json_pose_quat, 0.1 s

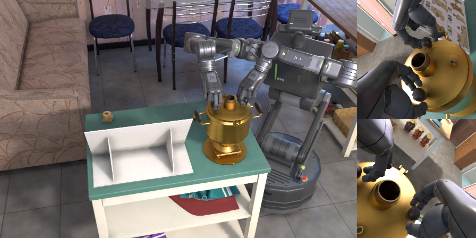R 615 -161 992, 0 -1 -100, 69 72 -1, 29, tips 15 24 124, 24 68 125, 6 69 125, -9 40 60, -22 40 54. L 520 -62 991, -1 0 -100, -97 23 1, 30, tips 16 -25 124, 24 -70 126, 6 -70 125, -10 -41 60, -22 -40 54. Base. Camera 1799 414 1975, -66 -41 -63, -53 84 0
{"right": {"position": [0.615, -0.161, 0.992], "rotation": [0.003, 0.372, 0.928, -0.007], "gripper": 0.029, "thumb": [0.015, 0.024, 0.124], "index": [0.024, 0.068, 0.125], "middle": [0.006, 0.069, 0.125], "ring": [-0.009, 0.040, 0.060], "little": [-0.022, 0.040, 0.054]}, "left": {"position": [0.520, -0.062, 0.991], "rotation": [0.003, 0.620, -0.785, -0.002], "gripper": 0.030, "thumb": [0.016, -0.025, 0.124], "index": [0.024, -0.070, 0.126], "middle": [0.006, -0.070, 0.125], "ring": [-0.010, -0.041, 0.060], "little": [-0.022, -0.040, 0.054]}, "base": [0.000, 0.000, 0.000]}

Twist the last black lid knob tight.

{"right": {"position": [0.616, -0.161, 0.992], "rotation": [-0.001, 0.132, 0.991, -0.006], "gripper": 0.028, "thumb": [0.015, 0.025, 0.124], "index": [0.024, 0.067, 0.125], "ring": [-0.009, 0.040, 0.065], "little": [-0.021, 0.039, 0.060]}, "left": {"position": [0.520, -0.063, 0.992], "rotation": [0.003, 0.794, -0.608, -0.003], "gripper": 0.029, "thumb": [0.015, -0.026, 0.124], "index": [0.024, -0.068, 0.126], "ring": [-0.010, -0.041, 0.066], "little": [-0.021, -0.039, 0.059]}}
